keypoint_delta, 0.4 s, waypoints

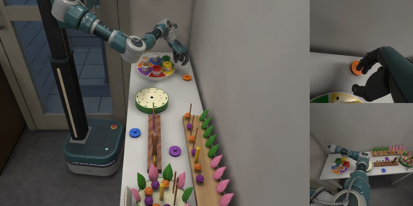R 159 756 1282, 0 100 0, 87 0 -50, 30, tips 14 24 125, 23 69 125, 6 69 125, -10 40 66, -21 39 60. Base. Camera 841, 1 64 77, 100 -2 0

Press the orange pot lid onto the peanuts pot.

R541526455510501512490501487t500500500i500499500m500500500r500500500l500500500
